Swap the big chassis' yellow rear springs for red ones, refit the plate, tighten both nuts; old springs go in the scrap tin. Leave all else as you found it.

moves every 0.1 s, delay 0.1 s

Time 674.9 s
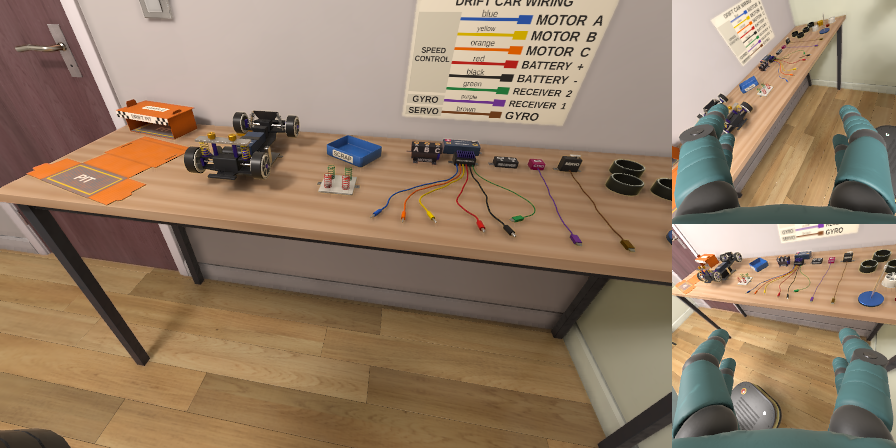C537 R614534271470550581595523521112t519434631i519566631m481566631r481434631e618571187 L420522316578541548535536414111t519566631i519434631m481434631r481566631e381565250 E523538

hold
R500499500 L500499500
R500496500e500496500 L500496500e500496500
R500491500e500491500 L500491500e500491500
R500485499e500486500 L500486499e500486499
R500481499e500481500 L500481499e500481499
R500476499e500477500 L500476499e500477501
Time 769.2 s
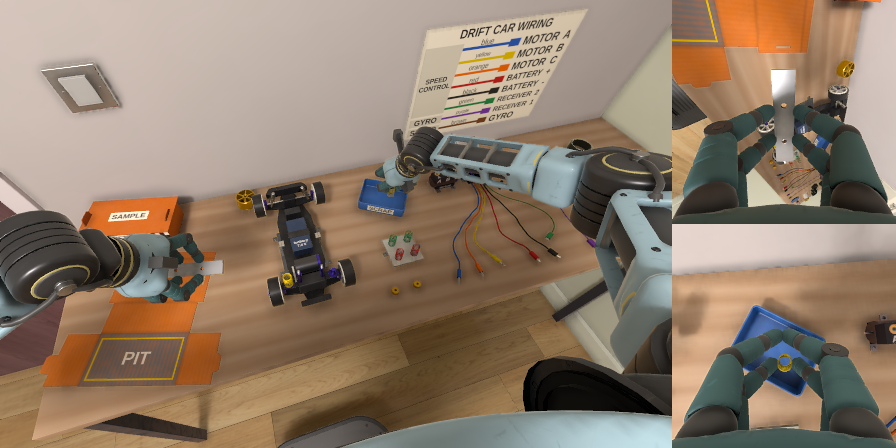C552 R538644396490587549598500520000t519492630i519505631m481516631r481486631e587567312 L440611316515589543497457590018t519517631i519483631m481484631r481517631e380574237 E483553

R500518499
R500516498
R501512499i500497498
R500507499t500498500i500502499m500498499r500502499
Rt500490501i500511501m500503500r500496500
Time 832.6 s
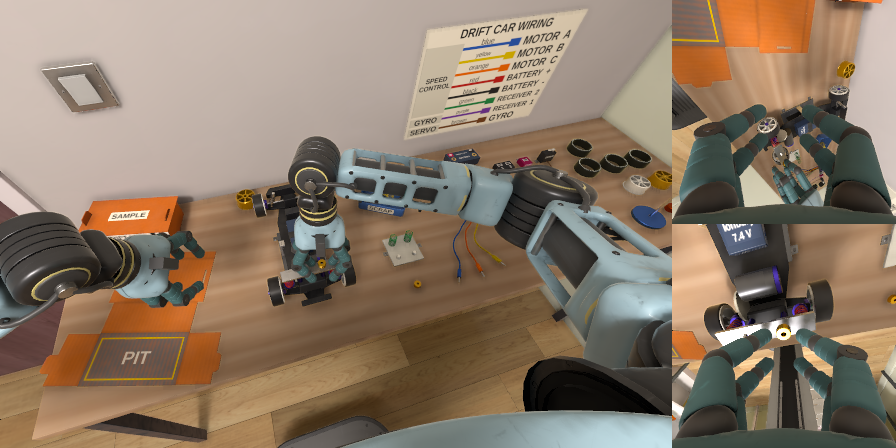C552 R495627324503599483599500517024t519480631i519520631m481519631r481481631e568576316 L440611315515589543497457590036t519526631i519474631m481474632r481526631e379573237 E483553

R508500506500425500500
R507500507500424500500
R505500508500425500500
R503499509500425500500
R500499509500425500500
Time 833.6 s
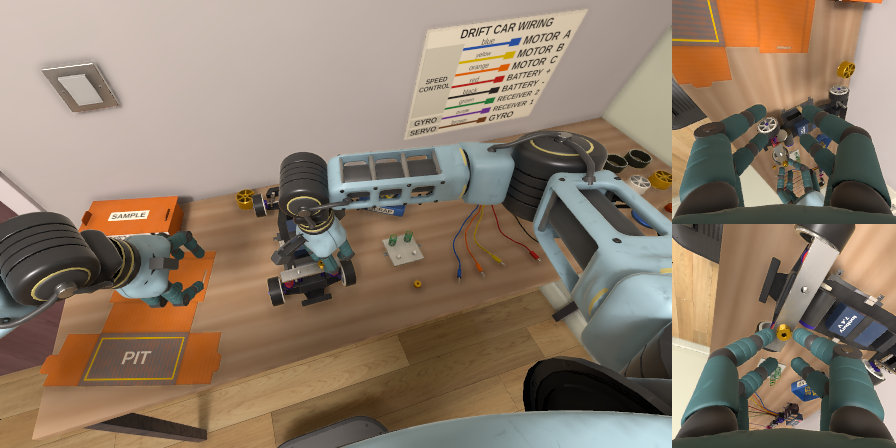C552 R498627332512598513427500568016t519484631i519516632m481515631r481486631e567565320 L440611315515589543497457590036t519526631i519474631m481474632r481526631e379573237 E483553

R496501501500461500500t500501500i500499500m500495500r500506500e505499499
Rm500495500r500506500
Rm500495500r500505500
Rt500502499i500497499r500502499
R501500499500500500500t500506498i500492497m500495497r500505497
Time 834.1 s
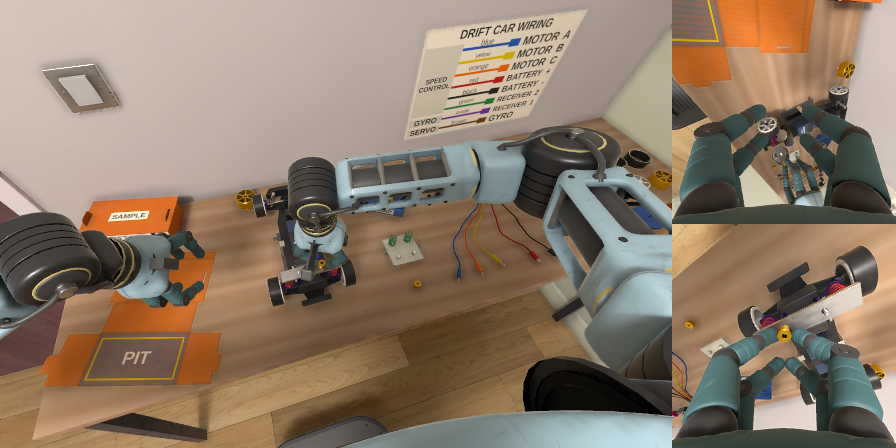C552 R496628333503598517402500520014t519486632i519515632m481508631r481494632e570564319 L440612315515589543497457590036t519526631i519474631m481474632r481526631e379573237 E483553

Rt500509497i500487495m500491495r500510494
R501500499500503500500t500511496i500484493m500488493r500514493
R503500499500518500500
R505501498500536500500r500512494
R507501496500555500500
R507501494500566500500i500485494
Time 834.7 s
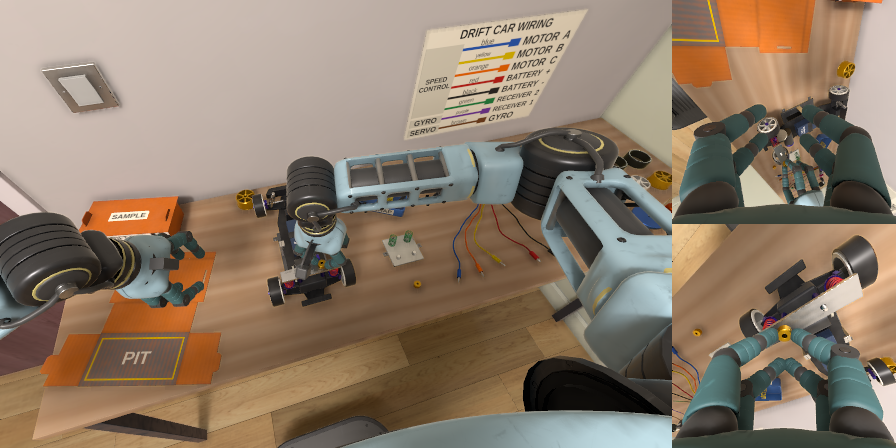C552 R496628333506599516407500537011t519487631i519514631m481507630r481495630e569565319 L440612315515589543497457590036t519526631i519474631m481474632r481526631e379573237 E483553

R507500492500572500500
R505500491500575499500
R503500490500576499500
R501500489500576499500
R499500489501575500500
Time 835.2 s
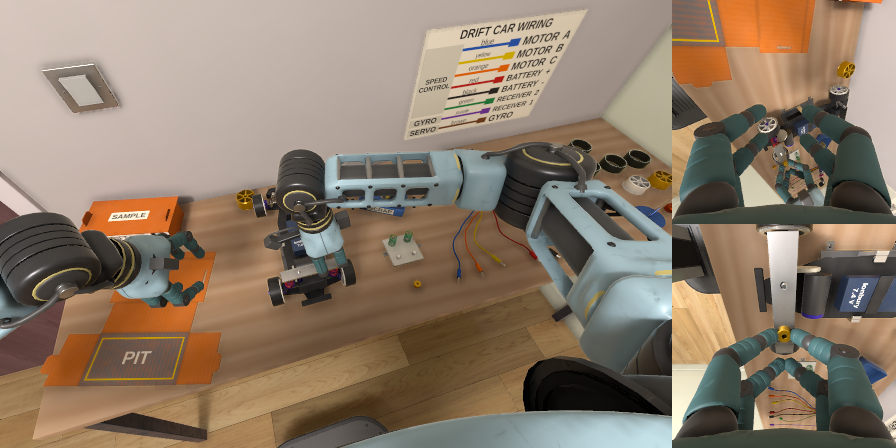C552 R499628329517599502484501599010t519487631i519514631m481507630r481495630e565569319 L440612316515589543497457590036t519526631i519474631m481474632r481526631e379573237 E483553

R498500490501575500500
R496500491501575500500
R494500492500576499500
R492500494500576499500
R491500496500576500500e508516492
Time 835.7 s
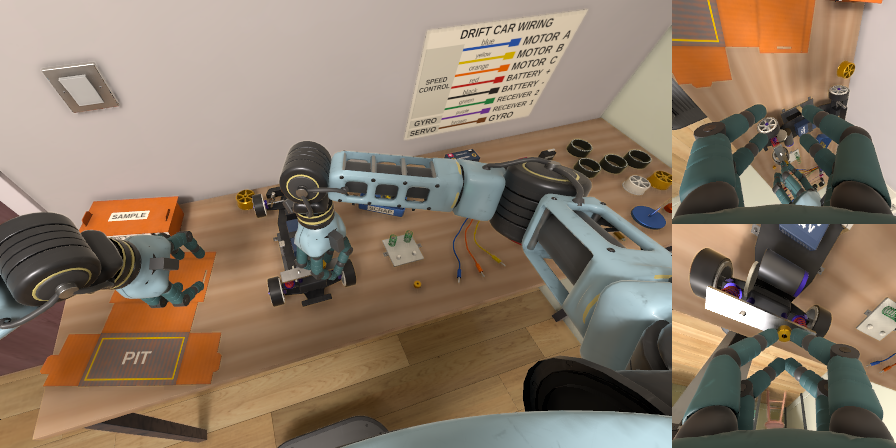C552 R497628325510599486581500558010t519487631i519514631m481507630r481495630e567575317 L440612315515589543497457590036t519526631i519474631m481474632r481526631e379573237 E483553

R491500499500575500500
R491500500500575500500
R492500503500575500500
R493500504500575500500
R494500506500576500500
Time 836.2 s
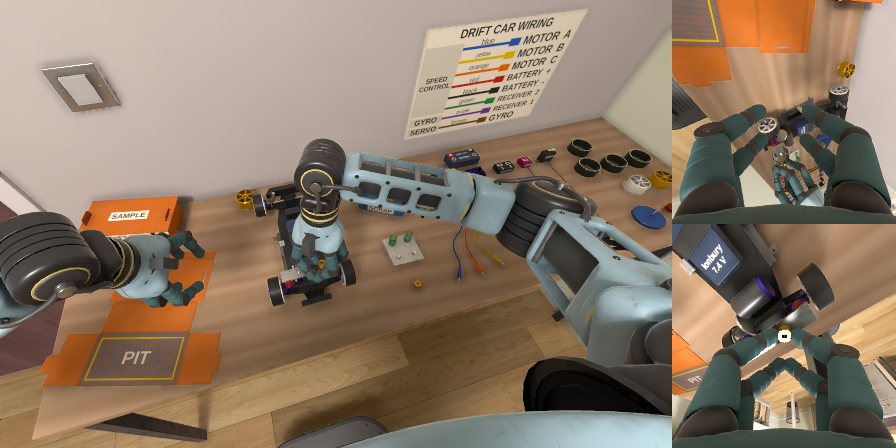C552 R493628325492598485588500453010t519487631i519514631m481507630r481495630e571580313 L440611315515589543497457590036t519526631i519474631m481474632r481526631e379573237 E483553

R496500507500576500500
R498500508500576500500
R500500509500575500500
R502500508500575500500
R504500508500575500500
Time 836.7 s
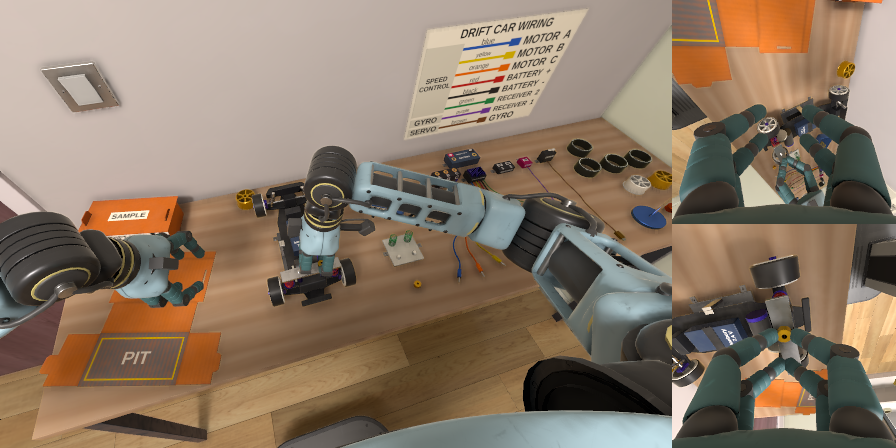C552 R490628329483599500497500400010t519487631i519514631m481507630r481495630e573585310 L440611315515589543497457590036t519526631i519474631m481474632r481526631e379573237 E483553

R505500507500572500500
R506500505500567500500
R506500503500554500500e487514492
R505500502501539500500t500507497i500489496m500491496r500509496
R502500500501515500500t500503499i500496499m500497499r500503499
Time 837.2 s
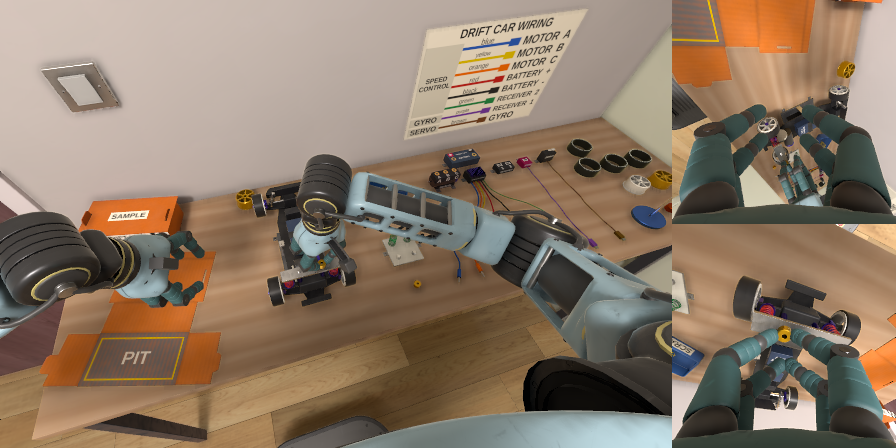C552 R493628332491599514413499450010t519487631i519514631m481507630r481495630e570590307 L440611315515589543497457590036t519526631i519474631m481474632r481526631e379573237 E483553

R499499499501493499500t500499500i500501500m500501500r500499500
R497498497500470500500t500497500i500503500m500503500r500497500
R495498495500454500500t500495500i500505500m500505500r500495500
R495497494500442500500t500493500i500508500m500510500r500488500
R496498492500435500500t500495499i500504499r500489500
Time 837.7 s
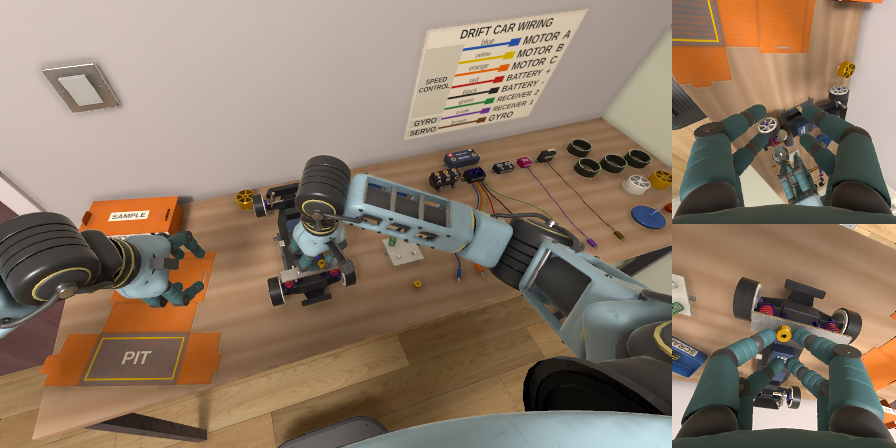C552 R492628332490598514420500440017t518484631i519517631m481510631r481492631e570590307 L440612315515589543497457590036t519526631i519474631m481474632r481526631e379573237 E483553

R498498491500432500500t500499499i500501499m500507500
R499499490499430500500t500505500i500495500m500496500r500505500
R501500490499430500500t500504500i500496500m500496500r500504500
R502501490500431501500t500504500i500496500r500504500
R503501492500438501500t500505500i500495500m500496500r500505500
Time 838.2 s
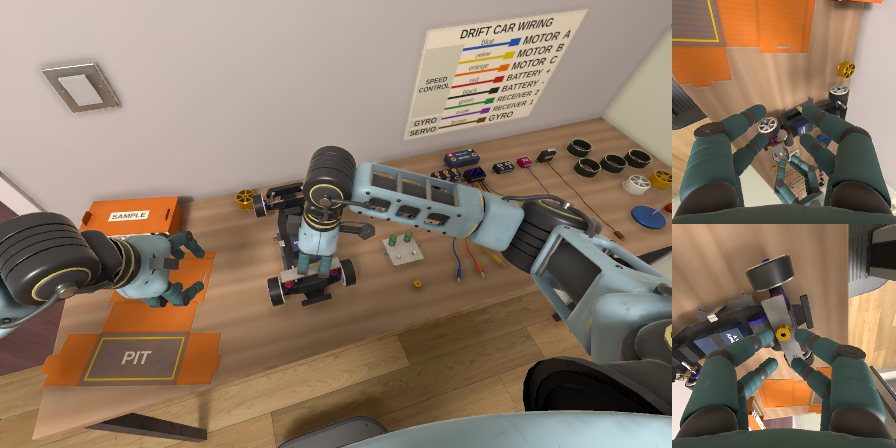C552 R490627328483599499506500400019t518483631i519518631m481515631r481486631e573584310 L440612315515589543497457590036t519526631i519474631m481474632r481526631e379573237 E483553

R504501492500447501500m500496500
R503500495500466500500t500499500i500496500m500496500r500505500
R502501497500483500500i500501500m500496500r500505500
Ri500501500m500496500r500505500
Rm500496500
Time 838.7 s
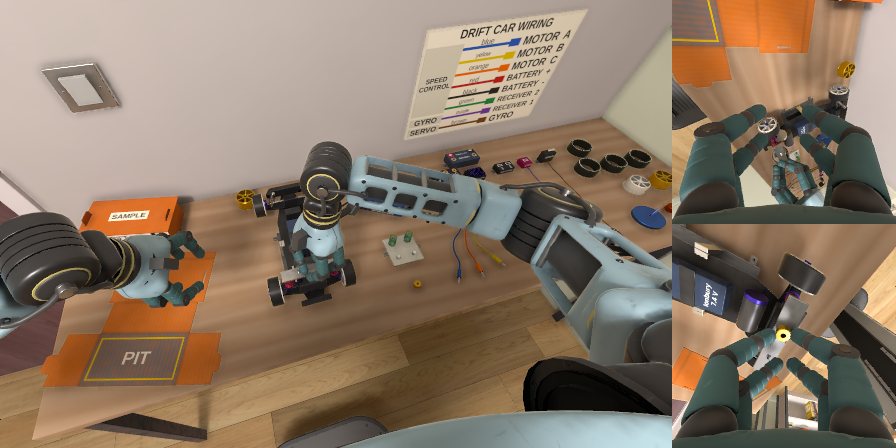C552 R491628325487598488568500427014t519484631i519515631m481510631r481492631e572581312 L440612315515589543497457590036t519526631i519474631m481474632r481526631e379573237 E483553

Rm500496500
R501499499500500500500t500502500i500496499m500497499r500504499
R501499499500502500500t500506498i500490496m500492496r500509495
R500499501500515500500t500509496i500485494m500487493r500515492
R498500503500531500500t500510496i500485493m500486492r500515491
R498500505500549500500t500509497i500485494m500486493r500515492
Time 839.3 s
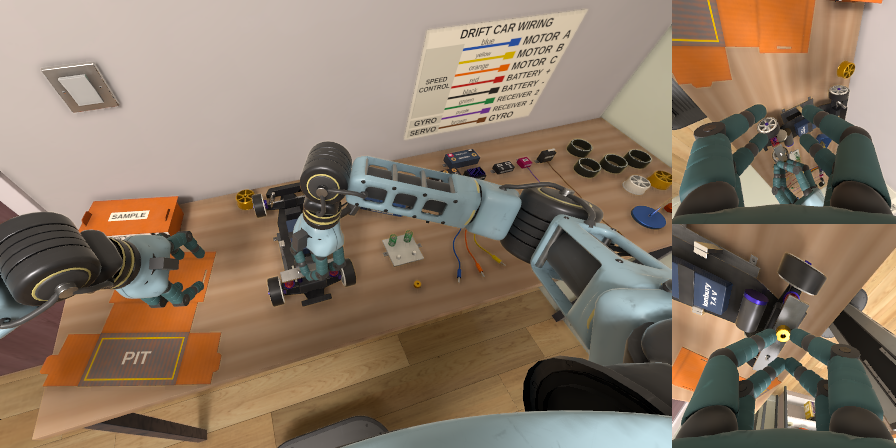C552 R491628326487598488566500424011t519486630i519513630m481507631r481495631e572581312 L440612315515589543497457590036t519526631i519474631m481474632r481526631e379573237 E483553

R498500507500561500500
R499499508501567500500
R501499509501570500500
R503499508500570500500
R505500508500570500500
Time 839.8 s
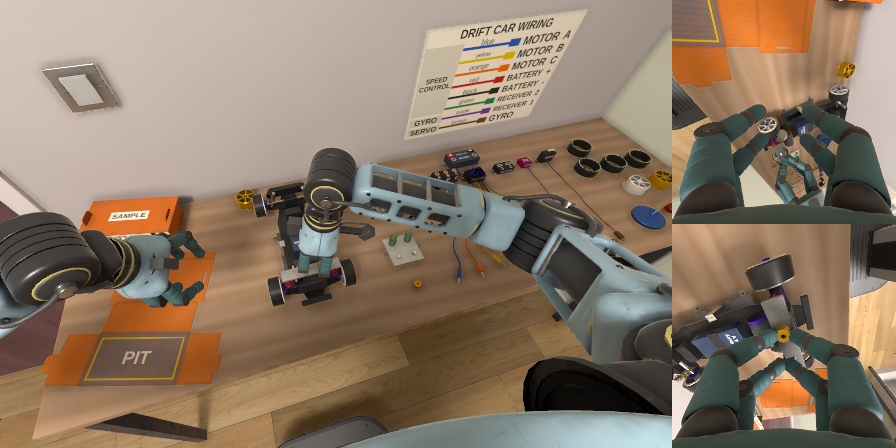C552 R490628329483599502487500401011t518486630i519513631m481507630r481496630e573585310 L440612315515589543497457590036t519526631i519474631m481474632r481526631e379573237 E483553

R506500507500566500500
R507499505500561500500
R506499503500549500500
R505499502500536500500
R504500501501521500500
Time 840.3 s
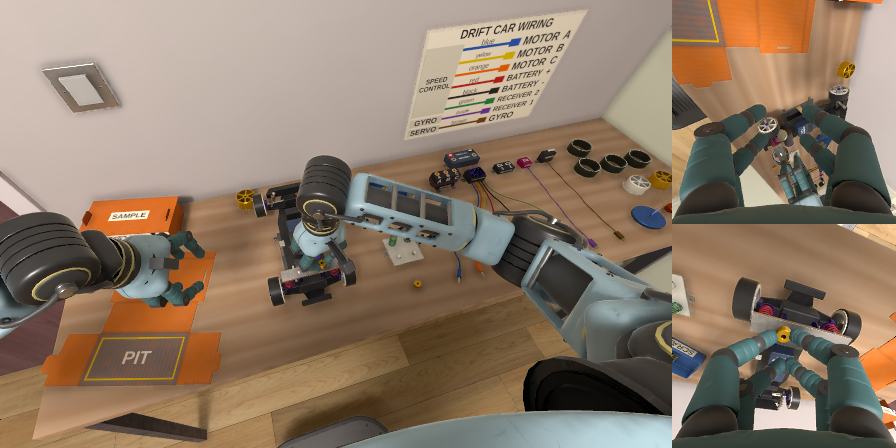C552 R493628332491599515412500452011t518486630i519513631m481507630r481496630e570590307 L440612315515589543497457590036t519526631i519474631m481474632r481526631e379573237 E483553

hold
hold
hold
hold
R501499499t501506498i499489496m500489495r500511495
Rt500502499i500496498m500496498r500504498
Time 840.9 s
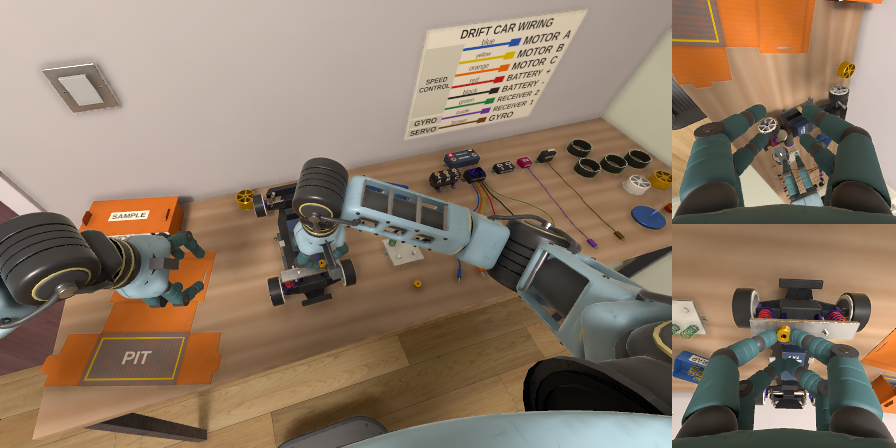C552 R493628333494598517405500468011t518486631i519513631m481507630r481496631e569591306 L440612315515589543497457590036t519526631i519474631m481474632r481526631e379573237 E483553

Rt500499500i500501500m500501500r500499500
R501499499t500497500i500503500m500503500r500497500
R501495499t500495500i500505500m500505500r500495500
R502489499500499500500t501493500i500507500m500511500r500487500
R505484500500496500500t501497500i500504500
R511483500500490500500r500491500
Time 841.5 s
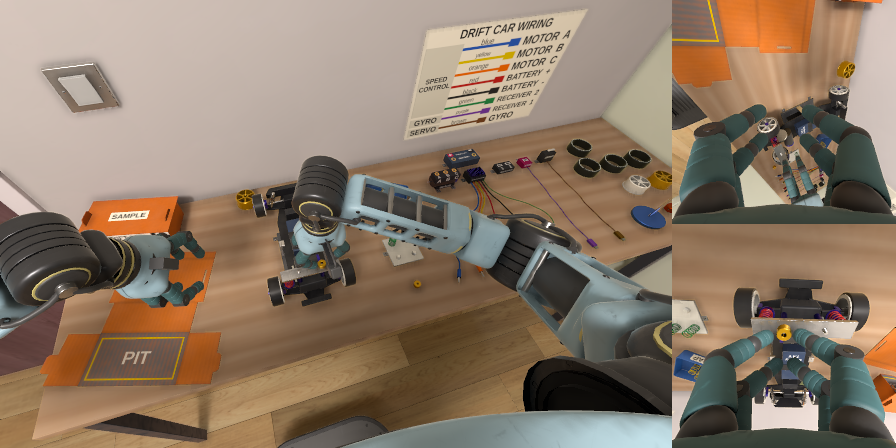C552 R493627333494598517405500468022t518480631i519518631m481513631r481489631e569591307 L440612315515589543497457590036t519526631i519474631m481474632r481526631e379573237 E483553

R522488499500478500500e524493498
R535495499499465500500
R545500499499455500500
R551502498500450500500
R553503497500448500500
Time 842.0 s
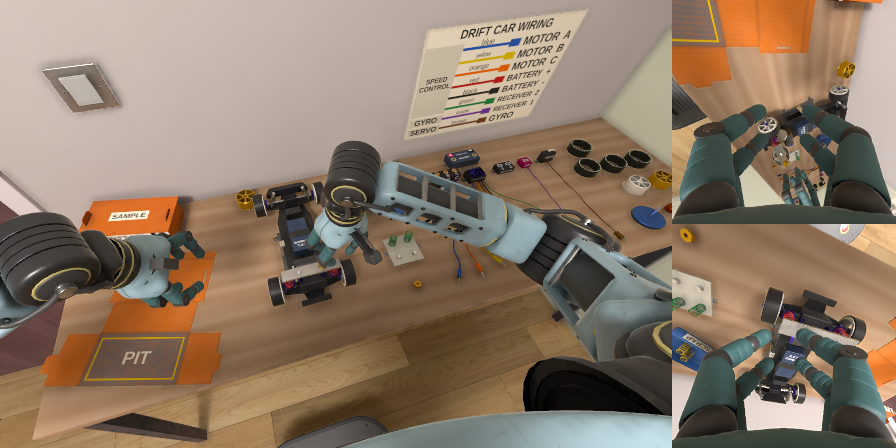C552 R503623332489598513422500437025t518480631i519520631m481519631r481480631e581587305 L440612315515589543497457590036t519526631i519474631m481474632r481526631e379573237 E483553

R554503496500447500500
R554503496500447499500
R554503496500447500500
R551508496500447500500
R547513495500447500500
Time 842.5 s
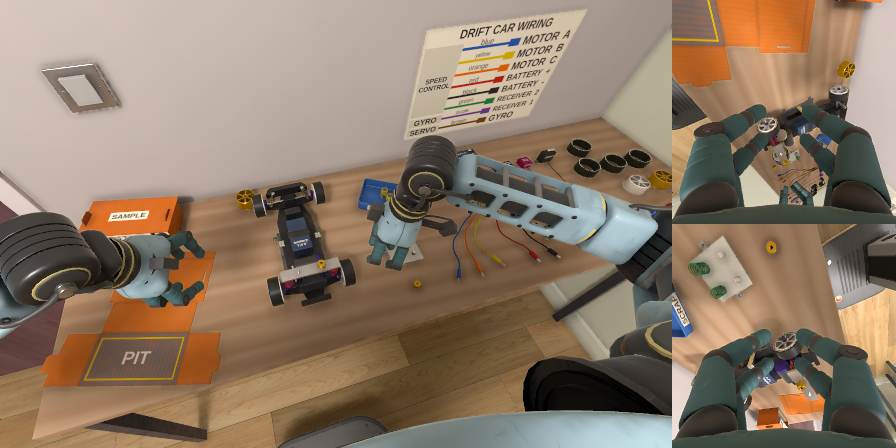C552 R526624331483598502488500401025t518480631i519520631m481520631r481480631e604575295 L440612316515589543497457590036t519526631i519474631m481474632r481526631e379573237 E483553

R540520495500447500500
R534527495500447499500
R526535495500447499500
R520541495500448500500
R514544495500451500500
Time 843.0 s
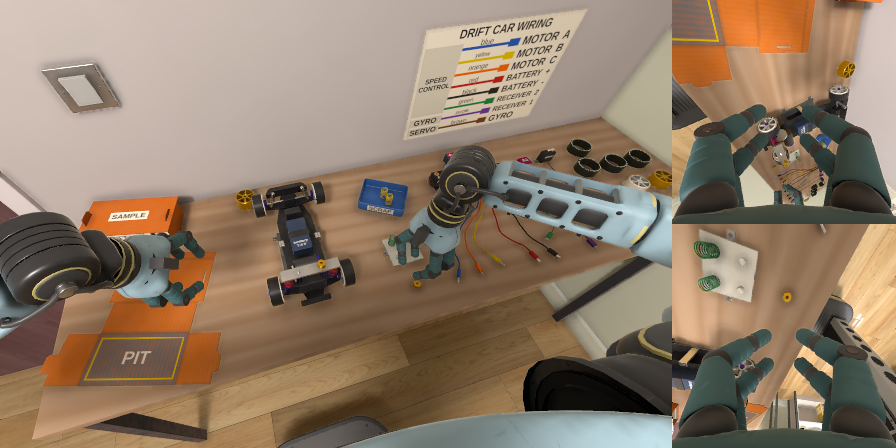C552 R543635328487598488568500426025t518480631i519520631m481520631r481480631e610569289 L440612316515589543497457590036t519526631i519474631m481474632r481526631e379573237 E483553

R509544495501455500500
R505535496501465500500
R503525497501476500500
R502512498501487500500
R501505499
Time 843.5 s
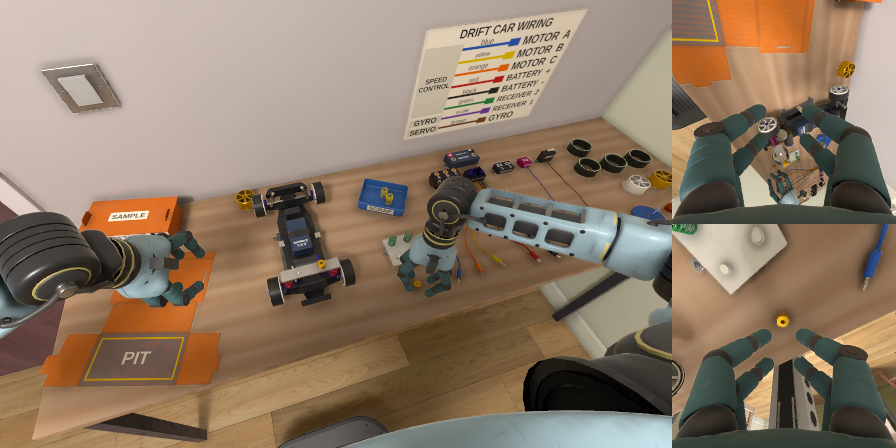C552 R547650327495598483595500470025t518480631i519520631m481520631r481480631e607575290 L440612316515589543497457590036t519526631i519474631m481474632r481526631e379573237 E483553

hold
R500499499500500500500
R499499499
R499500499
R499503499
R500506499
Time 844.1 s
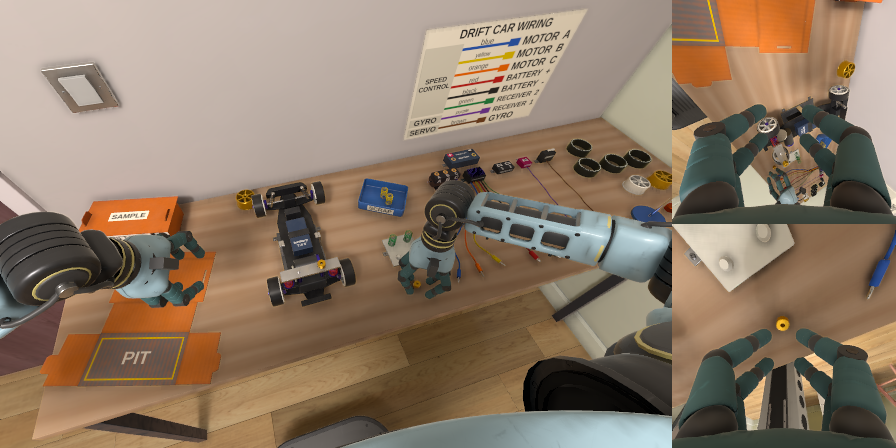C552 R547651327495598483597500475025t518480631i519520631m481520631r481480631e607575290 L440612316515589543497457590036t519526631i519474631m481474632r481526631e379573237 E483553

R500510499
R500512499t500504500i500495500m500496500r500505500
R500512499
R499510499t500504500m500496500r500505500
R500507499t500504500i500495500m500496500r500505500
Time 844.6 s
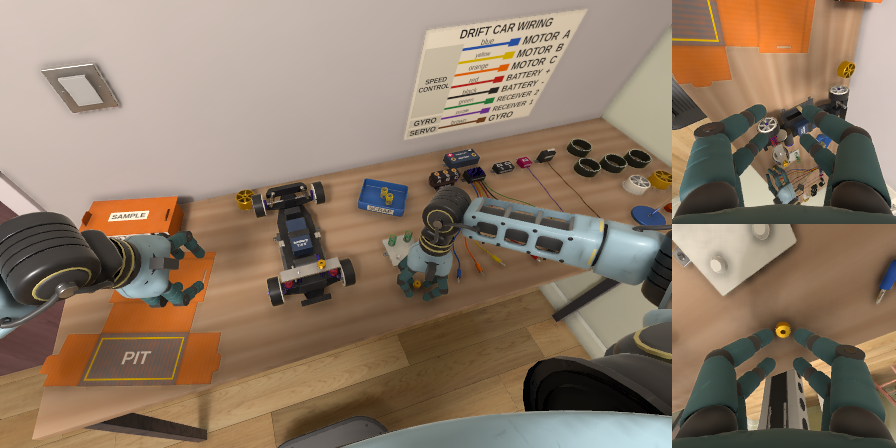C552 R547656327496598483597500475019t518483631i519517631m481517631r481483631e606577291 L440612316515589543497457590036t519526631i519474631m481474632r481526631e379573237 E483553

R500503499t500504500m500496500r500505500
Rt500504500i500495500m500496500r500505500
Rt500499500i500501500m500496500r500505500
Rm500496500r500505500
Rm500496500r500505500
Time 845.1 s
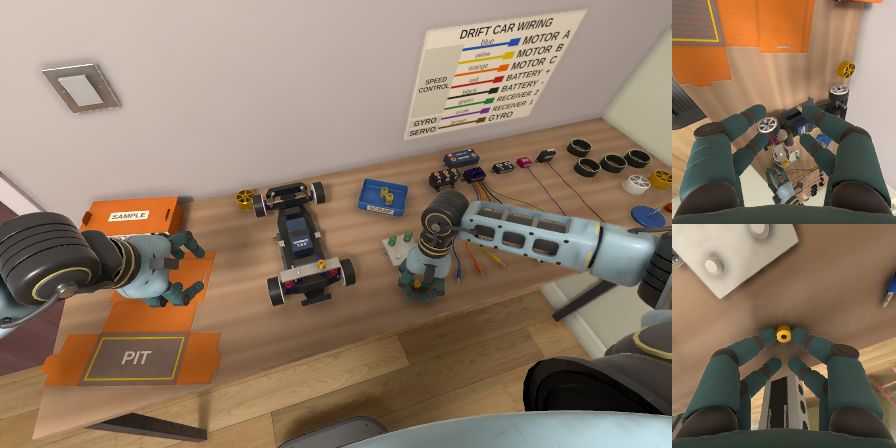C552 R547657327496598483597500475013t518485631i519514631m481512631r481490631e605578291 L440612316515589543497457590036t519526631i519474631m481474632r481526631e379573237 E483553

Rm500496500r500504500
Rm500496500
Ri500499500m500499500
Rt500505499i500493498m500494497r500507497
Rt500509497i500487495m500488494r500513493
Rt500511496i500484493m500484492r500517491
R499500499
Ri500484493
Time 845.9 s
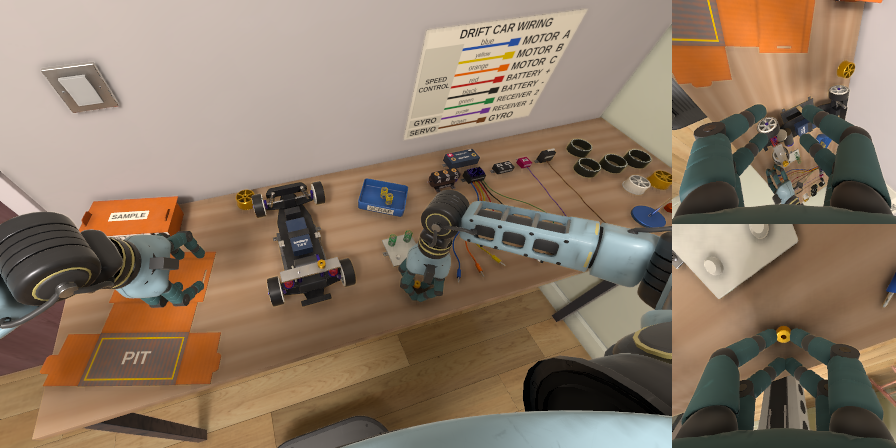C552 R547657327496598483597500475010t518487630i519513630m481507631r481496631e605578291 L440612316515589543497457590036t519526631i519474631m481474632r481526631e379573237 E483553

hold
hold
R500494499
R500489499500499500500
R500482499500498500500
R500476499500496500500
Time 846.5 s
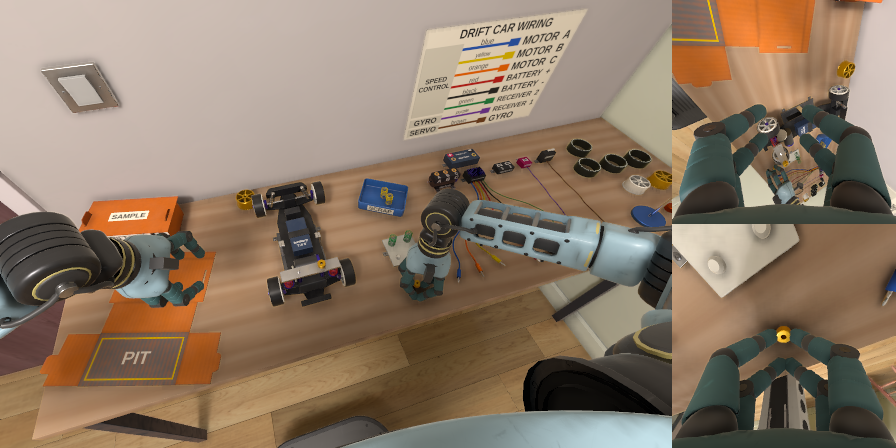C552 R546656327496598483597500475010t518487630i519513630m481507631r481496631e606577291 L440612316515589543497457590036t519526631i519474631m481474632r481526631e379573237 E483553

R501465499500491500500
R502455500500486500500
R501444499500480500500
R498438499500476500500
R485438497500471500500
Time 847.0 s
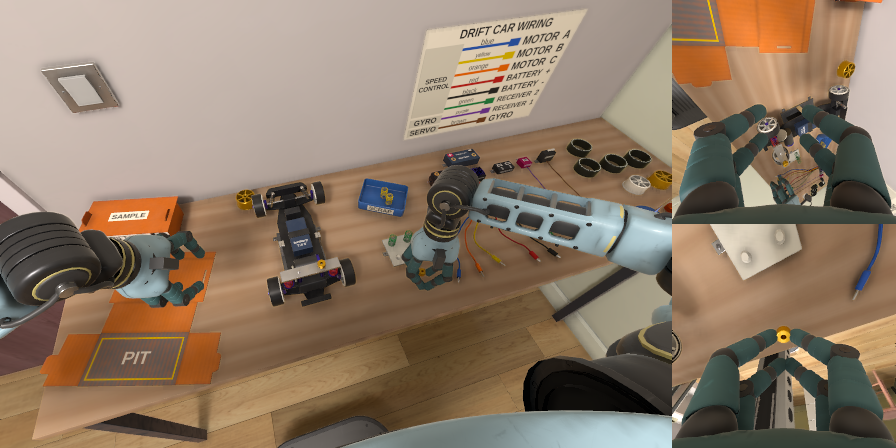C552 R547641327498599483599500490010t518487630i519513630m481507631r481496631e608572291 L440612316515589543497457590036t519526631i519474631m481474632r481526631e379573237 E483553

R470445496499468500500
R452462494499468500500
R439478494499469500500e449517540
R431490493500471500500e442508543
R429496493500473500500e439496542
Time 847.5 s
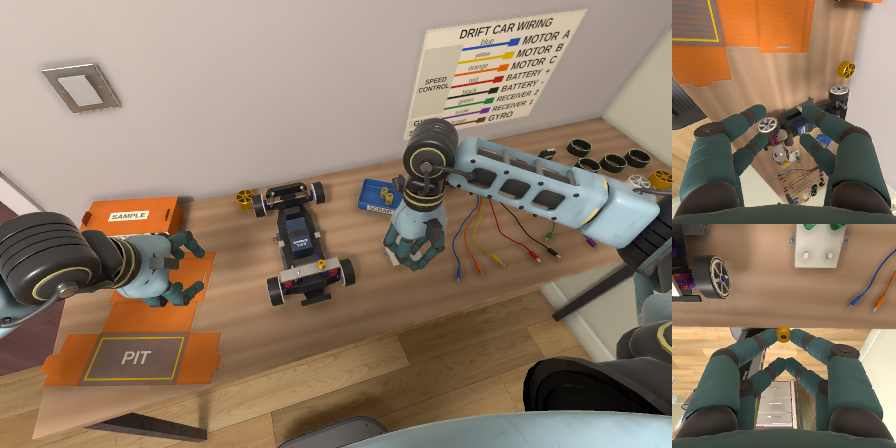C552 R534621326505598483594501533010t518487630i519513630m481507631r481496631e599573301 L440612316515589543497457590036t519526631i519474631m481474632r481526631e379573237 E483553

R430498492500474500500e437489538
R431499493500474500500e435486532
R432500493500474500500e433488525
R434502494501474501500
R444507495501477501500
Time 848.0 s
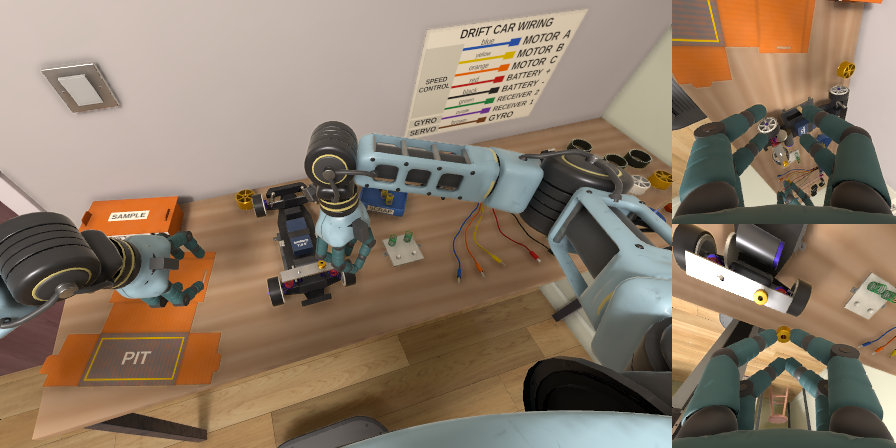C552 R504620324513598486574500567010t518487630i519513630m481507631r481496631e572570317 L440612315515589543497457590036t519526631i519474631m481474632r481526631e379573237 E483553

R457512496501480502500
R475516497500487502500
R489516498500493502500
R498511499
hold
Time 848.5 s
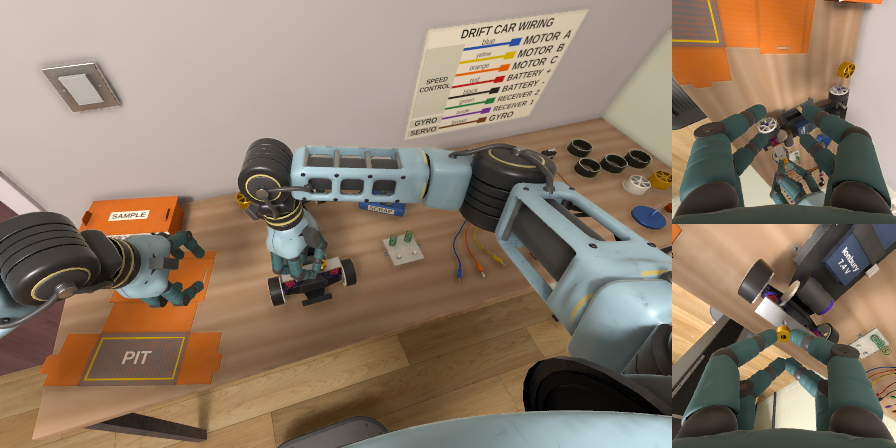C552 R487625323515598490554500584010t518487630i519513630m481507631r481496631e555571319 L440611315515589543497457590036t519526631i519474631m481474632r481526631e380573237 E483553

hold
R501500500500500500500
hold
hold
R502501499
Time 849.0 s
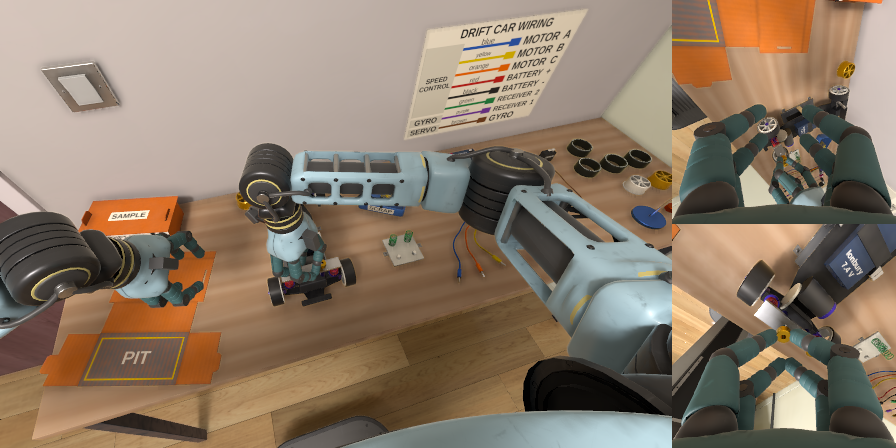C552 R487626323515598490554500584010t518487630i519513630m481507631r481496631e555571319 L440611315515589543497457590036t519526631i519474631m481474632r481526631e379573237 E483553

R502502499
R502503499
R501503499
R501504499
R501504499
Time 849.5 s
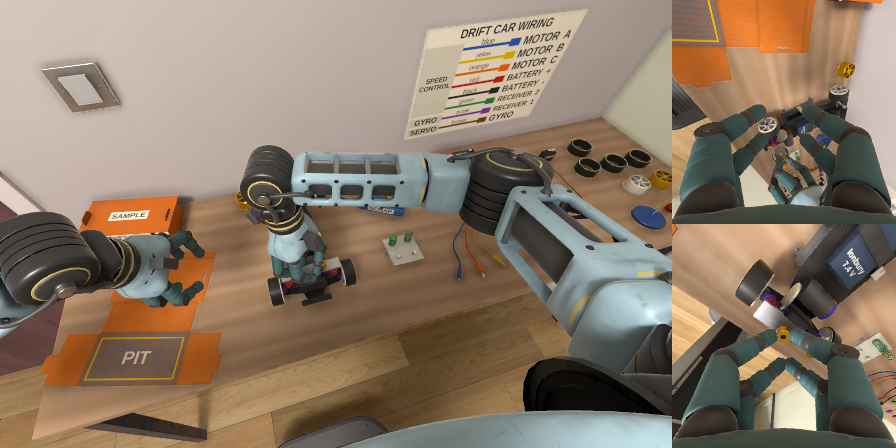C552 R487627323515598490554500584010t518487630i519513630m481507631r481496631e555571319 L440611315515589543497457590036t519526631i519474631m481474632r481526631e379573237 E483553

hold
hold
hold
R499500497500516500500i500485494m500486493r500515493
R498500496500533500500
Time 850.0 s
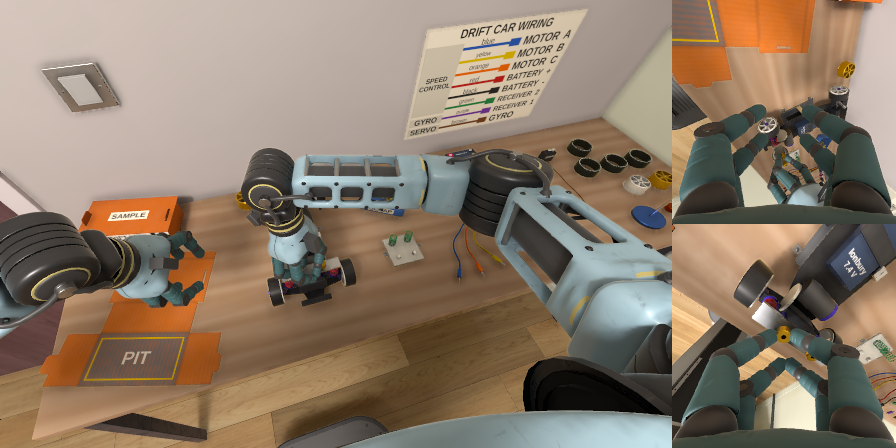C552 R487628323515598490554500584010t518487630i519513630m481507631r481496631e555572319 L440611315515589543497457590036t519526631i519474631m481474632r481526631e379573237 E483553

R495500494500553500500t500508497i500486495r500514493
R493500494500564500500m500487494
R492500495500570500500r500513493
R491500497500573500500i500486494
R491500499500573500500
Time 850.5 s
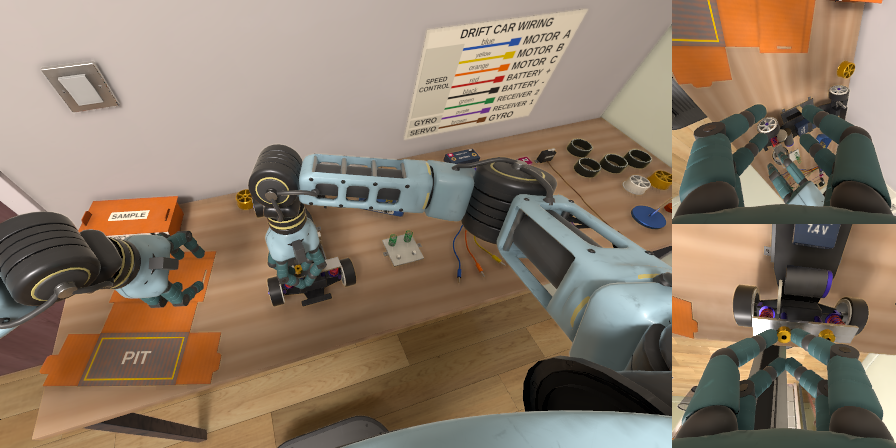C552 R484628321505598483596500528010t518487630i519514631m481507631r481496631e557575317 L440611315515589543497457590036t519526631i519474631m481474632r481526631e379573237 E483553

R491500501500574500500e510515492
R492500503500573500500
R493500505500574500500
R494500507500573500500
R496499508500574500500
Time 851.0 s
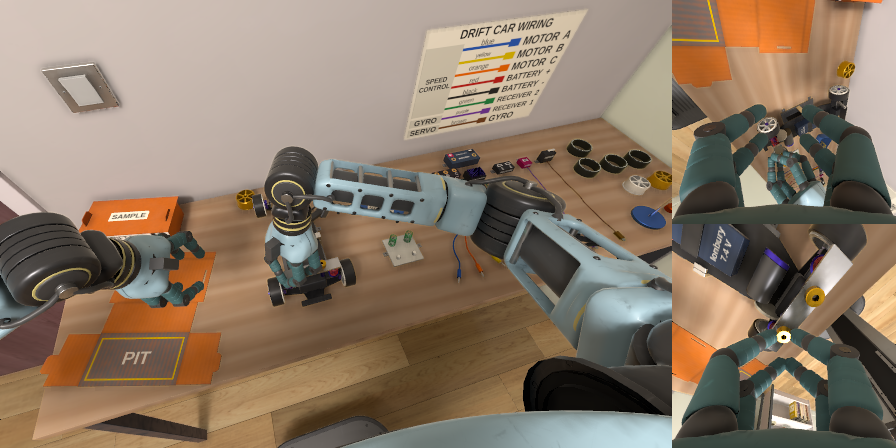C552 R480628322488598488570500428010t518487630i519513631m481507631r481496631e562581314 L440612315515589543497457590036t519526631i519474631m481474632r481526631e379573237 E483553

R498500508500573500500
R500500509500574500500
R502500509500574500500
R504499508500573500500
R506499507501569500500
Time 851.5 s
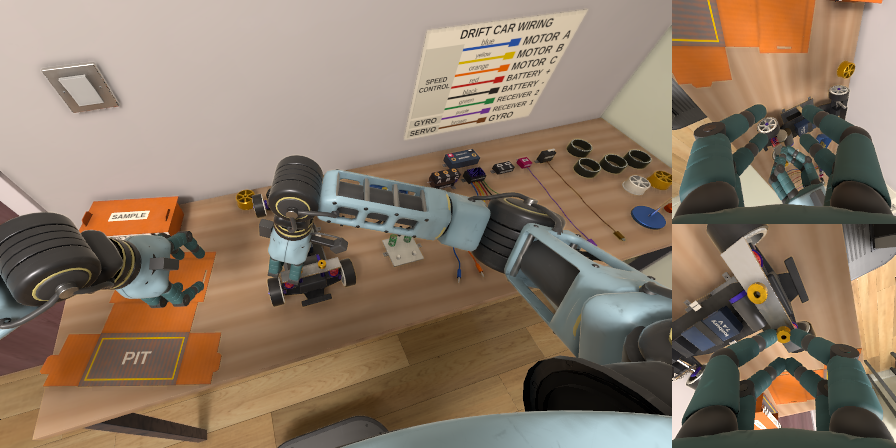C552 R479628327484599505469500405010t518487630i519513631m481507631r481496631e563586311 L440612315515589543497457590036t519526631i519474631m481474632r481526631e379573237 E483553

R507500505501563500500
R506500503500551500500
R505499502500536500500t500506498i500490496m500490496r500510495
R502499500500513500500t500502500i500497499m500497499r500503499
R500498498500491500500t500499500i500501500m500501500r500499500
